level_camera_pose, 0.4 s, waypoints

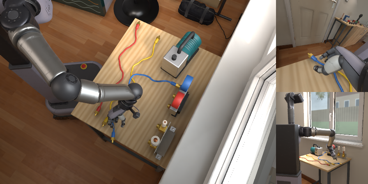R -112 1048 224, 10 87 -48, -99 5 -12, 15, tips 13 20 104, 13 60 106, 5 36 62, -8 34 55. Base. Camera 1101, -2 94 34, 100 2 0
R472762306510587452401505488015t500500500i500500500m500500500r500500500 B500500500

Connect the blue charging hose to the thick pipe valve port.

R467764308498589454401504512016i499500500m500500499
